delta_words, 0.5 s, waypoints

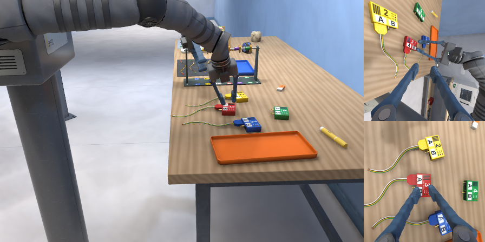R 158 449 1157, 20 92 33, 98 -22 1, 23. L 68 343 1273, 26 53 -81, -6 -83 -56, 34. Camera 1308, -1 42 91, 100 3 0

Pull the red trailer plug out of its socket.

R left 4 down 1 near 27 cw 8 tipleft 13 open 43 L right 0
